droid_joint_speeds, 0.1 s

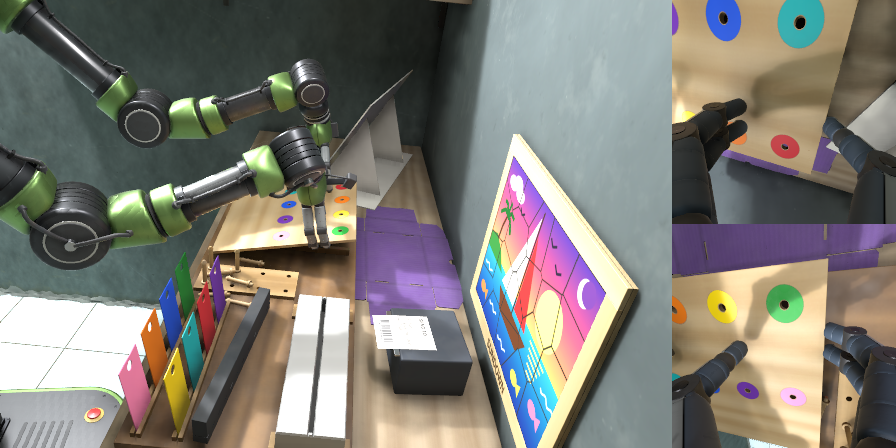R joints -13 32 79 45 -78 110, 697 20 97, 25 21 -95, -12 -96 -24, 73, tips 0 -45 145, 12 45 147, -12 45 146. L joints -1 38 74 -23 -95 -102, 730 215 100, 16 -29 -94, 22 94 -25, 72, tips 0 46 146, 12 -44 147, -12 -44 147. Torso joints 585. Base. Camera 565 -845 614, 16 85 -50, 99 -13 9

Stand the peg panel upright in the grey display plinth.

[-0.08, -0.17, 0.50, -0.23, 0.09, -0.06, 0.55, 0.000, 0.000, 0.000, 0.000, 0.000, 0.000, 0.000, 0.000, 0.000, 0.03, -0.24, 0.61, 0.07, 0.13, 0.06, 0.55, 0.000, 0.000, 0.000, 0.000, 0.000, 0.000, 0.000, 0.000, 0.000, 0.000, 0.000, 0.000, 0.00]
